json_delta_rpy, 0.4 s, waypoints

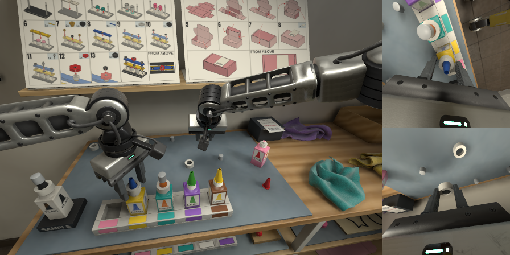R 573 -116 126, 50 -5 -87, 10 99 0, 33. L 396 98 124, 0 0 -100, -81 59 0, 46. Base. Camera 129 -11 449, 84 -11 -53, -13 -99 0

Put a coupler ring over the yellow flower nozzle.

{"right": {"position": {"x": -86.1, "y": 0.6, "z": 66.5}, "rotation": {"roll": 0.2, "pitch": 0.4, "yaw": 31.5}, "grip": 0.23}, "left": {"position": {"x": -0.4, "y": -0.2, "z": 0.4}, "rotation": {"roll": -0.1, "pitch": -0.3, "yaw": 55.1}}, "base": {"forward": -0.1, "left": -0.1, "turn_left": 0.0}}
